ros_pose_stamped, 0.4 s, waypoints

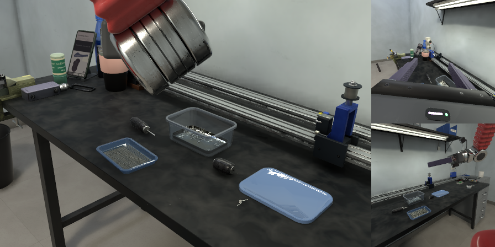R 311 -364 280, 97 15 -18, 15 -99 -2, 103. Camera -323 -431 416, 91 0 -42, 1 -100 1
pose: {position: {x: 0.3106, y: -0.3644, z: 0.2799}, orientation: {x: -0.765, y: -0.052, z: -0.639, w: 0.056}}
gripper: {position: 0.1030}

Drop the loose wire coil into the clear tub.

pose: {position: {x: 0.2871, y: -0.3955, z: 0.2339}, orientation: {x: -0.813, y: 0.072, z: -0.578, w: 0.004}}
gripper: {position: 0.0450}
